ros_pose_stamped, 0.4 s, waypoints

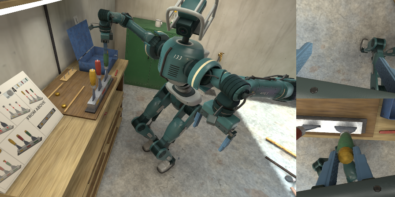R 366 -333 1034, 0 0 -100, -41 -91 0, 26. L 310 471 1044, 0 0 -100, 0 -100 0, 110. Base. Camera 755 639 1481, -50 -61 -61, -82 55 13
right_pose: {position: {x: 0.3657, y: -0.3333, z: 1.0344}, orientation: {x: 0.978, y: -0.209, z: 0.001, w: 0.002}}
right_gripper: {position: 0.0263}
left_pose: {position: {x: 0.3100, y: 0.4707, z: 1.0436}, orientation: {x: 1.000, y: 0.000, z: 0.000, w: 0.000}}
left_gripper: {position: 0.1100}
base: {forward: 0.0000, left: 0.0000, turn_left: 0.000}

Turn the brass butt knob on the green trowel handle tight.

right_pose: {position: {x: 0.3657, y: -0.3330, z: 1.0346}, orientation: {x: 0.862, y: -0.508, z: 0.001, w: 0.002}}
right_gripper: {position: 0.0003}
left_pose: {position: {x: 0.3101, y: 0.4707, z: 1.0435}, orientation: {x: 1.000, y: -0.001, z: 0.000, w: 0.000}}
base: {forward: 0.0000, left: 0.0002, turn_left: 0.000}
